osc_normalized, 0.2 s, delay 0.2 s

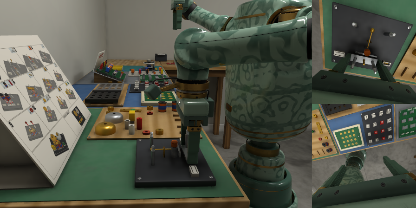R 332 -245 302, 0 0 -100, 0 -100 0, 110. L 385 400 26, 0 0 -100, 0 -100 0, 75. Base. Camera 488 893 266, -6 -96 -27, -100 6 1

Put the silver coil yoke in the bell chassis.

[0.000, 0.000, 0.000, 0.000, 0.000, 0.000, -1.00, 0.000, 0.000, 0.000, 0.000, 0.000, 0.000, -0.28, 0.000, 0.000, 0.000]
